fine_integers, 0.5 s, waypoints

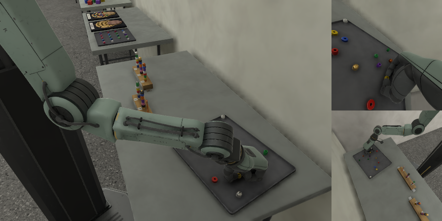R 475 375 4, 0 0 -100, 38 93 0, 1, tips 22 40 128, 25 68 130, 8 52 86, -13 49 76. Base. Camera 635 -65 594, -59 53 -61, 69 73 -3
47501,37531,369,-6043,-30814,60,138,2248,3989,12779,2483,6837,13033,836,5238,8574,-1335,4876,7632,0,0,0

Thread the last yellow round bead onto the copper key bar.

47480,37525,1345,-6044,-30815,59,0,2215,4356,12704,2458,6460,12939,840,5243,7965,-1333,4979,7040,3,-3,-1
